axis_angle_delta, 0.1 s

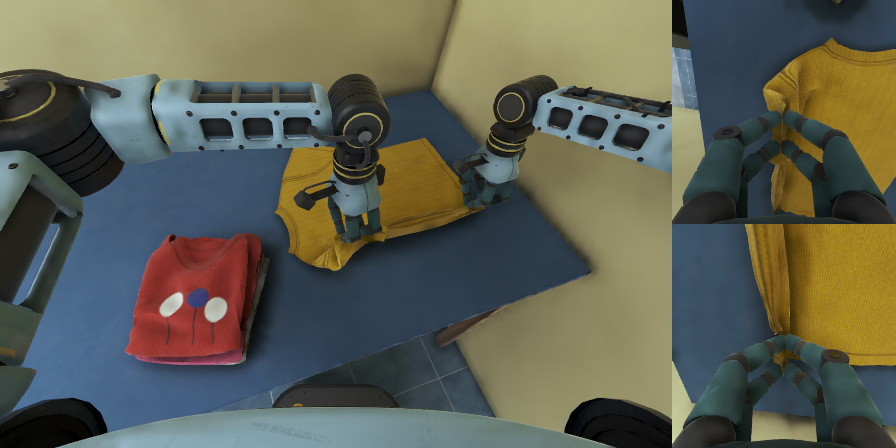R 516 -307 44, -11 -3 -99, 94 31 -12, 0, tips 18 -3 131, 19 6 131, -19 6 132, -19 -8 132. L 402 -29 109, -7 -2 -100, 90 44 -7, 0, tips 19 6 131, 19 -10 131, -19 -12 131, -19 3 131. Base. Head 0 56. Camera 125 -1 536, 56 0 -83, 0 -100 0

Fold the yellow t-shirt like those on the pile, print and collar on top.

right position: 0.5 0.2 0.1; rotation: -0.29 0.96 0.04 1.3; thumb: 0.0 2.8 -2.0; index: 0.0 -4.0 -3.3; middle: 0.0 -4.0 -3.3; ring: 0.0 4.2 -3.5
left position: 1.7 0.6 0.2; rotation: -0.09 0.16 -0.98 5.1; thumb: 0.0 -2.7 -1.9; index: 0.0 4.1 -3.2; middle: 0.0 4.1 -3.0; ring: 0.0 -3.7 -3.3
base: 0.0 0.0 0.0
